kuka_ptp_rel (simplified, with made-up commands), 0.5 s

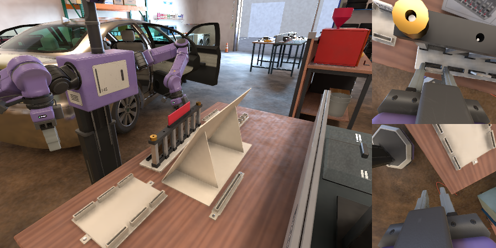R joints 149 99 51 120 -29 -144 17, 370 -430 211, 0 0 -100, 91 -42 0, 29. L joints 120 57 45 135 -95 -74 108, 431 205 61, 37 3 -93, 9 -100 0, 41. Torso joints 789. Base. Camera 992 -650 537, -49 75 -45, 84 54 -1

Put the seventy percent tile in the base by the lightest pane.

R: PTP_REL {A1 0.01, A2 0.24, A3 -0.25, A4 0.16, A5 -0.49, A6 0.28, A7 -0.26}
L: PTP_REL {A1 -3.44, A2 -0.95, A3 1.36, A4 -1.73, A5 -2.01, A6 -0.06, A7 0.49}
L: GRIP(31.5)
SET_torso({t1 2.0})
